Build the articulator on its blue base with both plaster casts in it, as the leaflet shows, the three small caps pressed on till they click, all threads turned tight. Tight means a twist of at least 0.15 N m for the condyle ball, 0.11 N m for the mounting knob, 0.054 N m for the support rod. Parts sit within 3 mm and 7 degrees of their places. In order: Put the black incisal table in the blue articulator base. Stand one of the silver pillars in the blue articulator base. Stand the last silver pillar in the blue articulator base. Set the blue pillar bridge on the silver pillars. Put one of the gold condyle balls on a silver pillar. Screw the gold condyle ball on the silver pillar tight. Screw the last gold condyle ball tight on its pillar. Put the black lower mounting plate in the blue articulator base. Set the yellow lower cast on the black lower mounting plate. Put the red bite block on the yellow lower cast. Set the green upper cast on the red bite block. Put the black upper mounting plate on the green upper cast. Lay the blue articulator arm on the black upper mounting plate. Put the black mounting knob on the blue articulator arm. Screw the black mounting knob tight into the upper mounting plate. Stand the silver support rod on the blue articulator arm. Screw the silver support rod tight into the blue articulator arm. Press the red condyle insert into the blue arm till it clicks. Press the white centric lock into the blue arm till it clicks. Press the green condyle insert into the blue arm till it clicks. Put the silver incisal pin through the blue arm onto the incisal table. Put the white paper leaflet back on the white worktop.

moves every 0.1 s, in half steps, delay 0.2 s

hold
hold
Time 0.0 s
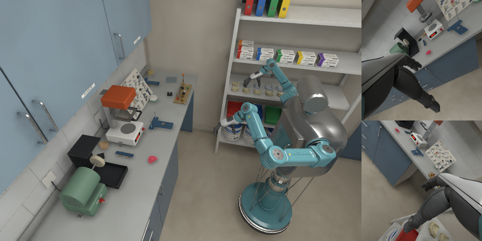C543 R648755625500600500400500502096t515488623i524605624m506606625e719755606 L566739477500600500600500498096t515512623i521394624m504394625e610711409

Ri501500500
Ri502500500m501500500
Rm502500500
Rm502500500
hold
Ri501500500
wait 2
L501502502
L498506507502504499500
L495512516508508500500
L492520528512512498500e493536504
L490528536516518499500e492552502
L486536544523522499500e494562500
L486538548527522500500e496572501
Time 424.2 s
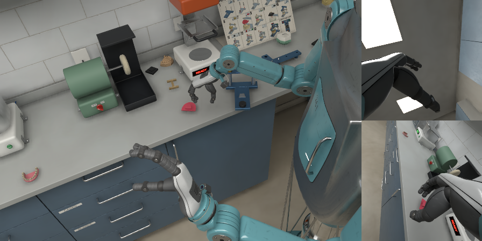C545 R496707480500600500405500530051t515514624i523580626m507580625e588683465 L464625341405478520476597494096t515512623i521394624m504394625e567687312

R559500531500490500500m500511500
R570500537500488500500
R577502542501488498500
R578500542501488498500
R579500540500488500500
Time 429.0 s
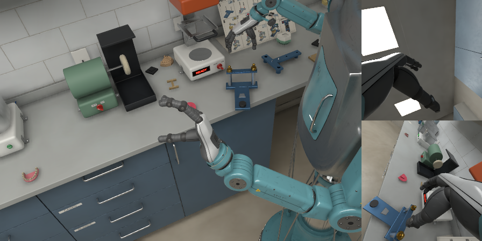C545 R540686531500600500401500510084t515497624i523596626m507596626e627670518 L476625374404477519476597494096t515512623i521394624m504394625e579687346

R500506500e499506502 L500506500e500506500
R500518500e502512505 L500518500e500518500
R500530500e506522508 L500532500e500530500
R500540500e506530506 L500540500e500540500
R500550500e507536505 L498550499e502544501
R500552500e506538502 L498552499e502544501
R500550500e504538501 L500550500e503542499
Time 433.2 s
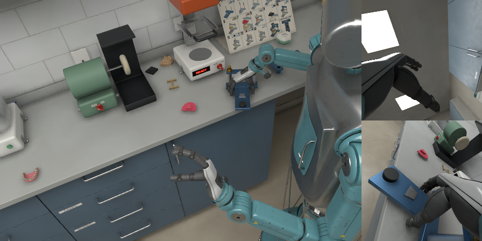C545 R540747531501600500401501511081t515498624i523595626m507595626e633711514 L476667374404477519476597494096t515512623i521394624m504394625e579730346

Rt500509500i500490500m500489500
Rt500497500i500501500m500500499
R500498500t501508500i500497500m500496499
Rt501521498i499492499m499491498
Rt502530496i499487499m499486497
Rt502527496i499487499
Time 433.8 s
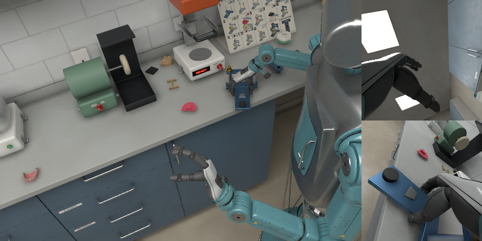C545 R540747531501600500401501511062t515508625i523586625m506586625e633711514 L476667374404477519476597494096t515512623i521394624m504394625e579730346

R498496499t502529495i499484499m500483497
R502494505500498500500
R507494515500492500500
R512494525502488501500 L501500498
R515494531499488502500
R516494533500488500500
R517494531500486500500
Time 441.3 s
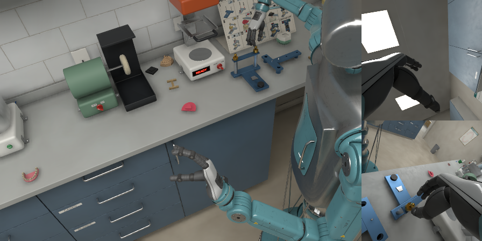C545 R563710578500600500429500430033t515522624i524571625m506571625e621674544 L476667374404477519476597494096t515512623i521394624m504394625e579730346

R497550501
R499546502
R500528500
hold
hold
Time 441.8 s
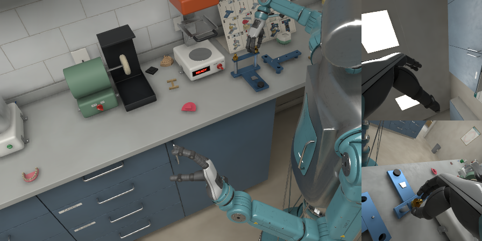C545 R563721578500600500430500429033t515522624i524571625m506571625e621677543 L476667374404478519476597494096t515512623i521394624m504394625e579730346

R500500500
Rt500503500i500498500m500498500
R502500501t500509500i500492500m500492500
R502500501500502500500t500502500i500500501m500500501
R502500501t500505499i500498500m500499500
Rt501508498i499498499m500498499
R500500500500502500500t501510497i499496498m500496498
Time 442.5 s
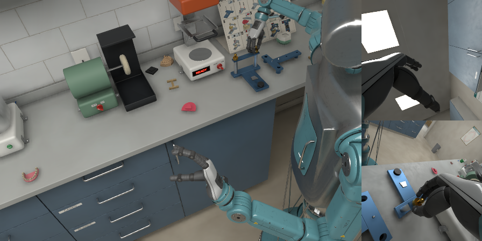C545 R563721578500600501429500430026t515526625i524567626m506568625e621677543 L476667374404477519476597494096t515512623i521394624m504394625e579730346

R500500500500506500500t501510498i500496499m500496499
R499500497500510500500
R499498497500522500500
R499500497500552500500t501509498i499497500m500498500e543528475
R499500497500584500500t502510498
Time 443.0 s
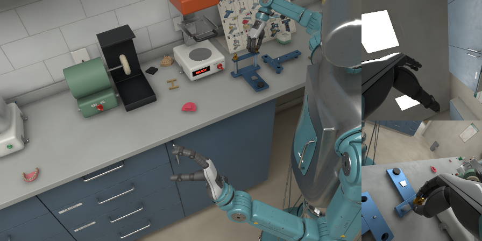C545 R564721578500600501425501434019t515530624i524564625m506564624e623679542 L476667374404477519476597494096t515512623i521394624m504394625e579730346

R499500497500600500500m500497499
R499500497499604502500i500497499
R499500497501604503500
R499500497501602503500
R497500497501602503500
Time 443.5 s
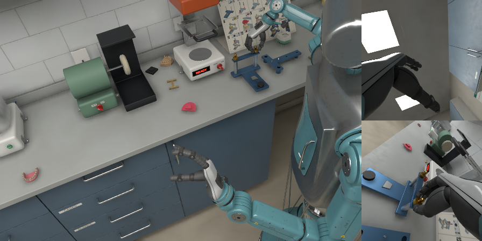C545 R564721578501600500400501509018t514530624i523563625m506564624e638690530 L476667374404477519476597494096t515512623i521394624m504394625e578730346

R496500499501602503500t503509497
R498500499501602503500
R498500499501604503500t503509497i499496499m500495498
R497498501502604501500
R497498501502596501500
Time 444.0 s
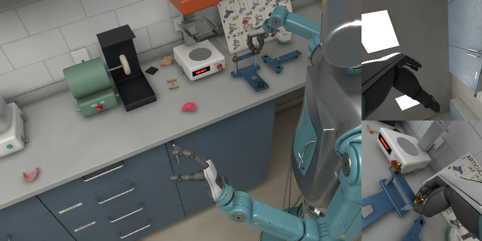C545 R564721578501600500449500586017t515531624i524563625m506564625e638695527 L476667374404477519476597494096t515512623i521394624m504394625e578730346

R498498499502562501500
hold
R500498500
Rt501506499i500498499m500497499
hold
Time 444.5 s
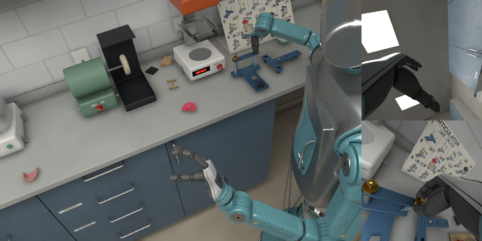C545 R563721578500600501502499600017t516531624i523563625m507564624e630696531 L476667374404478519476597494096t515512623i521394624m504394625e578730346

hold
hold
R498498499
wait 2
Rt501503500i500499500m500498500
R500498500500498500500t501500500i500501500m500499500
R500496500500494500500t500499500m500501500e506492502
R500496500500488500500t500498500i500502500m500502500
R500494500500476500500t500498500i500502500m500502500
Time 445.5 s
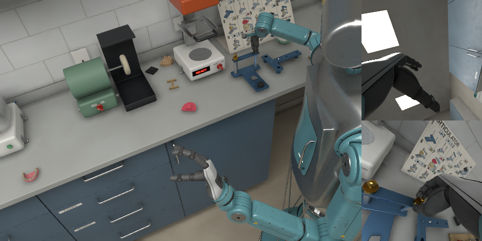C545 R563721578500600501500499600020t516530624i524564625m507565625e630695531 L476667374404477519476597494096t515512623i521394624m504394625e578730346

R500496500498462499500t500498500i500503500m500502500
R502498501498436499500t500497500m500502500
R502500501500408500500t499497500
R502500501500396500500i500501501
R502500501500394500500i500501501m500501500
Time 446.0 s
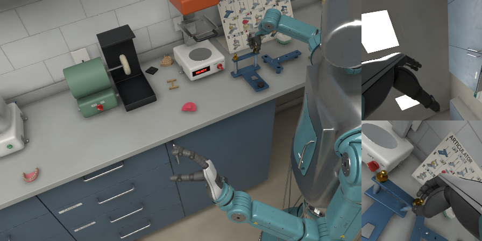C545 R563720578501600500452500588026t516526624i524567625m507568625e638694527 L476667374404477519476597494096t515512623i521394624m504394625e578730346

R500500500499392502500t500499500
R500500500499392502500i500501500
R499500502500392500500t500499500
R499500502500392500500
R500500500500392500500
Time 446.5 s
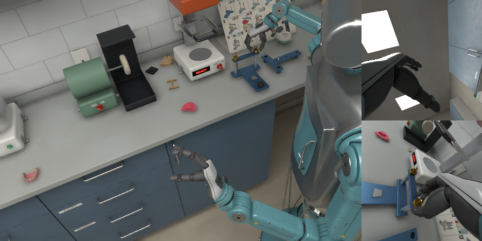C545 R564720578501600501400501507029t515525624i524569625m507569625e638687532 L476667374404477519476597494096t515512623i521394624m504394625e578730346

R500500500500398500500
R500498500500422500500
R499500502500450500500
R500504500501472498500
R500504500501486498500
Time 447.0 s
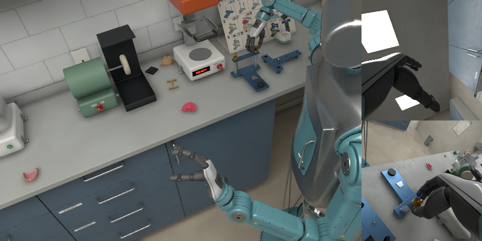C545 R563720578499600500425500434029t515525624i524569625m507569625e623677542 L476667374404478519476597494096t515512623i521394624m504394625e578730346

hold
R500502500
R500502500500500500500
hold
Rt500503500i500497500m500497500
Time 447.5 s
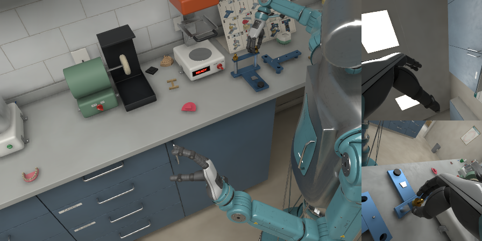C545 R563720578500600500429500429029t515525624i524569625m507569625e621676543 L476667374404477519476597494096t515512623i521394624m504394625e579730346

R500502500t500505500i500495500m500495500
Rt500505500i500495500
R502502501t499500500i500495500m500495500
R500502500500502500500t500502500i500499500m499500500
R501502498t500506498i499499499m499499499
R500500500500504500500t501510497i499497498m500497498
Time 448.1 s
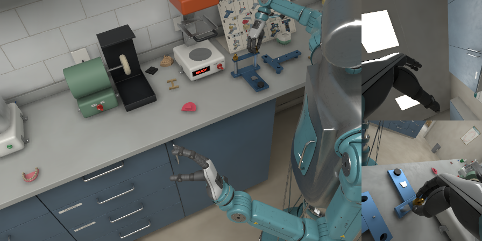C545 R564721578500600500429500429021t515527625i524563626m507563625e621676543 L476667374404477519476597494096t515512623i521394624m504394625e578730346

R500500500500510500500i500497499m500497499
R498500499500522500500
R499500497500554500500m500497499e545526475
R501500498500584500500t501509498i499497499
R501500498499598502500m500497499
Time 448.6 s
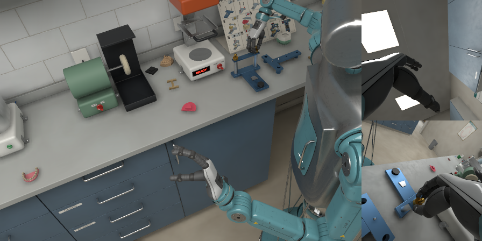C545 R563721578501600500420501440018t515530624i524562625m506563625e627680540 L476667374404477519476597494096t515512623i521394624m504394625e578730346

R501500498499602502500t502509498
R501500498500604500500m500496499
R499500497500602500500
R499500497499602502500
R499500497501602503500
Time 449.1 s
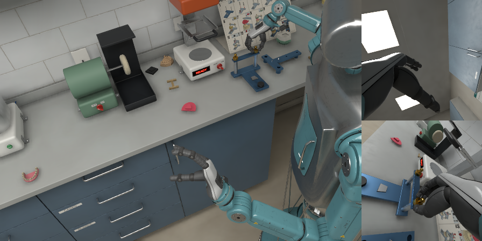C545 R564721578501600500404501527017t514531624i524562625m506564625e641689529 L476667374404477519476597494096t515512623i521394624m504394625e578730346

R499500497502602501500
R498500499500602500500t503508498m499494497
R498500499500604500500
R500498500501596498500
R500498500501560498500
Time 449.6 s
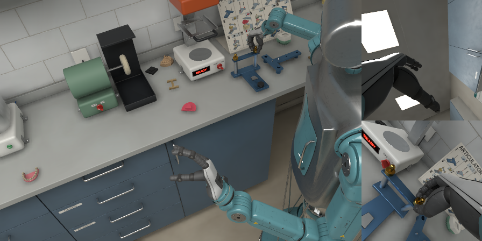C545 R563721578500600499466500594017t515531624i524562625m506564625e636693529 L476667374404477519476597494096t515512623i521394624m504394625e578730346

R501498498501524498500
R501498498
R500498500500500500500t501506499m500495499
Rt501505499m500496499
Rt501503499i500498499m500497499
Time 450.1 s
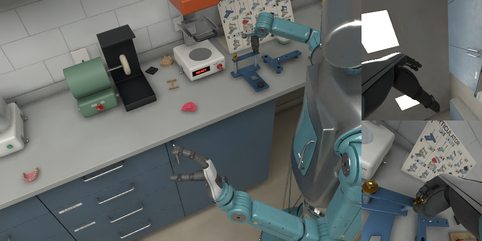C545 R563721578500600500503500600017t516531624i524563625m506564624e631693532 L476667374404477519476597494096t515512623i521394624m504394625e578730346

Rt500501500i500499500m500499500
R499500497500498500500t500500499i500501500m500501500
R499498497500492500500t500499500i500502500
R500496500500486500500t500498500i500502500m500502499e511492498
R500494500500478500500t500497500i500502500m500502499
R500494500500464500500i500502500m500502499
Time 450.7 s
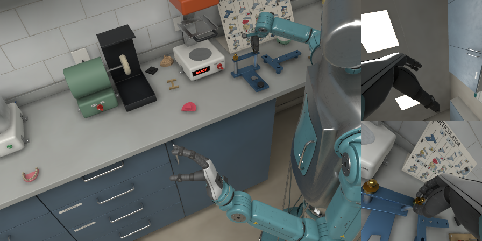C545 R563721578500600500498500600020t515530624i524565625m506565625e632692532 L476667374404477519476597494096t515512623i521394624m504394625e578730346

R502498501500434500500t500497500i500502500m500502500
R502500501500408500500i500502501
R503500499500396500500m501501501
R502500501499392502500t500499501i500501500m501501501
R499500502499392502500
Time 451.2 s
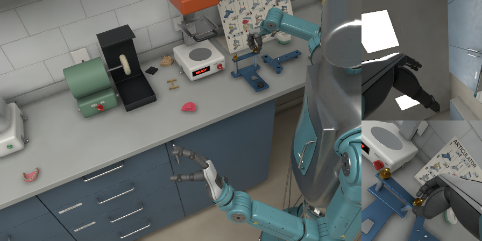C545 R563720577501600500444501583027t515526624i524568625m506568624e641691527 L476667374404477519476597494096t515512623i521394624m504394625e579730346

R499500502499394502500i500501500
R499500502499394502500
R499498502500392500500
R500500500500392500500
R498500499499396502500
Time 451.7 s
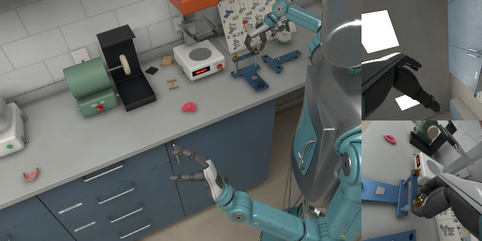C545 R564720578500600500400500497029t515525625i524569626m507569625e636684535 L476667374404477519476597494096t515512623i521394624m504394625e579730346

R499500502501420503500
R499500502502450501500
R500504500501474498500
R500504500501486498500
hold
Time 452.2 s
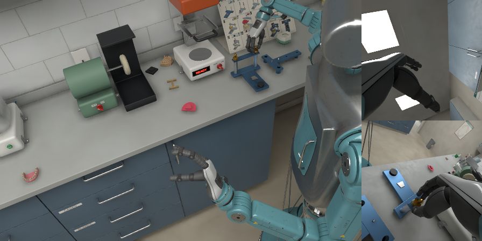C545 R563720578499600500427499432029t515525625i524569626m507569625e622676543 L476667374404478519476597494096t515512623i521394624m504394625e579730346

hold
hold
hold
R502502501
hold
hold
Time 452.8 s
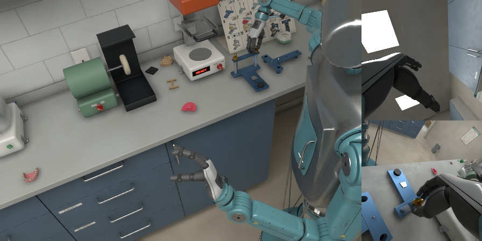C545 R563721578500600500429500429029t515525625i524569626m507569625e622675543 L476667374404477519476597494096t515512623i521394624m504394625e579730346

hold
R500502500t500506500i500494500m500495500
hold
Rt500506500i500494500m500495500
R499500497500502500500t500502500i500499500m500499500
Rt500505498i499498499m500499499
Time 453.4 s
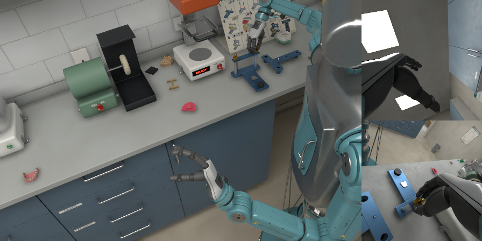C545 R564721578500600500429500429020t515529625i524563626m507564625e622675543 L476667374404477519476597494096t515512623i521394624m504394625e579730346

R500500500500504500500t501509497i499497498m500497498
R500500500500510500500t501511496i499496498m500496498
R499500497500522500500t501510497i500497499
R499500497500554500500i500497500e544524477
R499500497500584500500
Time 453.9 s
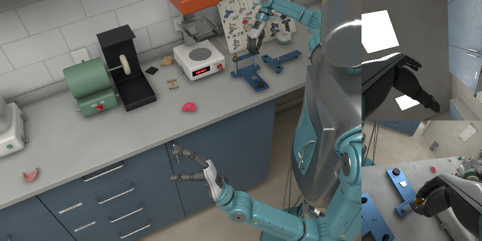C545 R564721578500600500423500436017t515530624i523562624m507564624e624677542 L476667374404477519476597494096t515512623i521394624m504394625e579730346

R501500498500598500500
R500500500500602500500
R500500500500604500500
R501500498501604503500
R501500498501602503500
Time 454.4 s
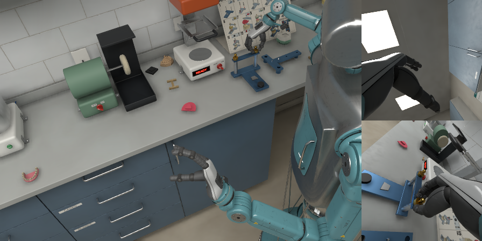C545 R564721578501600500402501518017t514531624i524561625m507564625e640686531 L476667374404477519476597494096t515512623i521394624m504394625e579730346

R498500499500602500500t502509498i499496499m499494499
R498500499500602500500
R500500500502602501500
R501500498500604500500
R501500498501596498500e444496538
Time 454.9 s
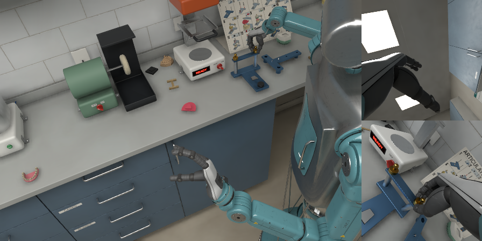C545 R563721578500600500457500590017t515531624i524562625m506564625e640690528 L476667374404478519476597494096t515512623i521394624m504394625e579730346

R500500500501560498500
R500498500501524498500
R503498499
hold
Rt501506499i499496499m500496498
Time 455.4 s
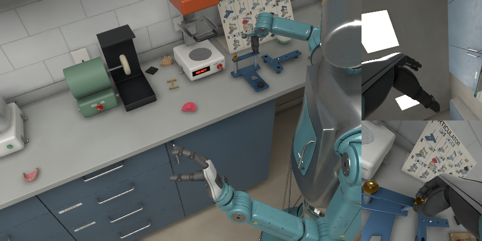C545 R563721578500600500502500600017t515531624i524562625m506564626e632690534 L476667374404478519476597494096t515512623i521394624m504394625e579730346

Rt500502500i500499500m500499500
R501500498500498500500t500499500i500501500m500501500
R501498498500492500500i500501500m500501500
R500496500500486500500t500498500i500502500m500502500
R500494500500476500500t500497500i500502500m500502500
R500494500500464500500t500496500i500505500m500504500
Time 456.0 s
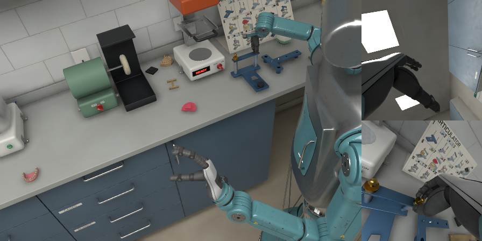C545 R563721578500600500497500600021t515530624i524565626m506566626e633690533 L476667374404477519476597494096t515512623i521394624m504394625e578730346

R502498501498436499500t500496500m500502500
R502500501498408499500e548492472
R502500501499394502500
R502500501499392502500
R500500500499392502500
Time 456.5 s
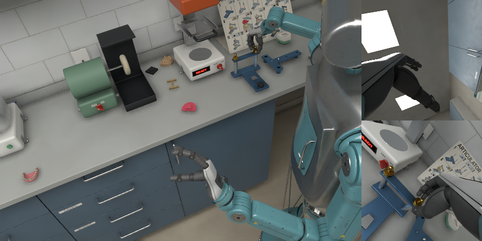C545 R564720577501600499436501576029t515525624i524569626m506569626e642688528 L476667374404477519476597494096t515512623i521394624m504394625e579730346

R499498502499394502500
R499498502501394503500
R499500502499392502500
R497500501499392502500
R497500501500396500500
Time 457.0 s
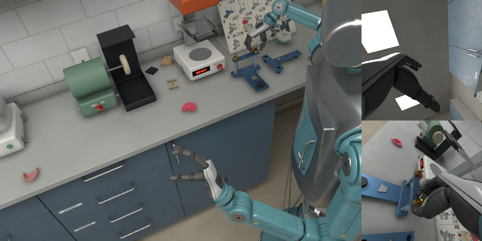C545 R564720578501600500401500487029t515525624i524569626m506569626e636682535 L476667374404477519476597494096t515512623i521394624m504394625e579730346

R500500500500420500500
R500500500500450500500
R500504500502474501500
R502504501502486501500
R502504501500494500500
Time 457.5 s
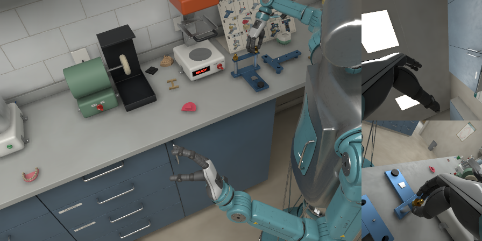C545 R563720578500600500428500431029t515525624i524569626m506569626e623675543 L476667374404477519476597494096t515512623i521394624m504394625e579730346

R500502500
hold
hold
Rt500506500i500493499m500494499
R497500501501502498500
Rt500505500i500494500m500494500
